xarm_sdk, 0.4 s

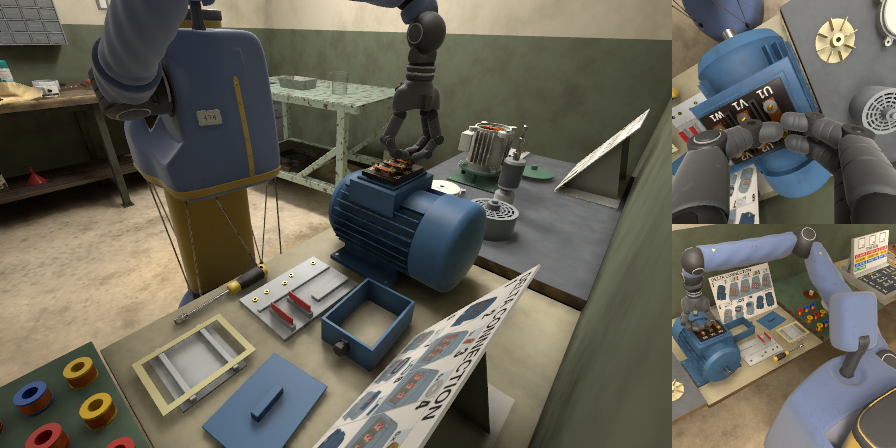R 682 221 266, 0 0 -100, 39 92 0, 0, tips 0 -13 159, 15 5 158, -15 12 161. Camera 1155 -418 534, -65 57 -51, 65 76 2
arm.set_servo_cartesian([681.5, 221.2, 265.9, -179.8, -0.1, 157.0])
arm.set_gripper_position(0)
arm.move_thumb(0.0, -12.5, 159.3)
arm.move_index(15.2, 5.4, 158.0)
arm.move_middle(-15.2, 12.2, 161.0)

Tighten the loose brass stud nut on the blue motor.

arm.set_servo_cartesian([684.7, 226.2, 264.7, -179.6, -0.1, 116.8])
arm.move_thumb(0.0, -7.4, 155.4)
arm.move_index(15.2, 5.7, 158.0)
arm.move_middle(-15.2, 4.6, 157.2)
